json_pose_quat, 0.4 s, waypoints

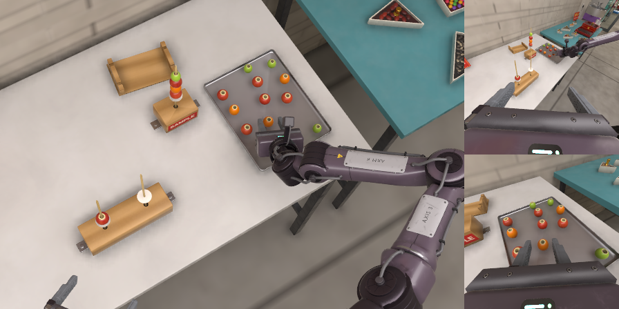R 514 -515 874, 60 -56 -57, -68 -73 0, 42. L 488 101 1174, 21 -81 -55, -95 -29 8, 110. Base. Camera 253 191 2405, 17 -35 -92, -78 -62 9
{"right": {"position": [0.514, -0.515, 0.874], "rotation": [0.168, 0.825, -0.327, 0.429], "gripper": 0.042}, "left": {"position": [0.488, 0.101, 1.174], "rotation": [0.310, 0.718, -0.507, 0.362], "gripper": 0.110}, "base": [0.000, 0.000, 0.000]}

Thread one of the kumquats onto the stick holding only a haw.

{"right": {"position": [0.527, -0.528, 0.845], "rotation": [0.169, 0.825, -0.328, 0.428], "gripper": 0.039}}
